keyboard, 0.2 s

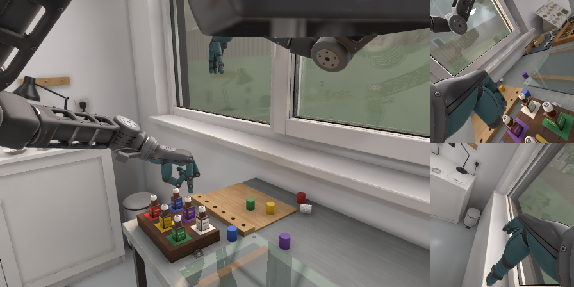R 6 11 1035, 0 100 0, -27 0 96, 96, tips 15 -12 123, 21 106 124, 4 106 125, -13 107 122. L -78 307 673, 31 95 4, -95 31 -10, 0, tips 21 -44 80, 17 -48 125, 6 -44 74, -10 -40 66. Camera 432, -1 27 96, 100 3 0

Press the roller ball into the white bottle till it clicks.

L> d17 f2 s24
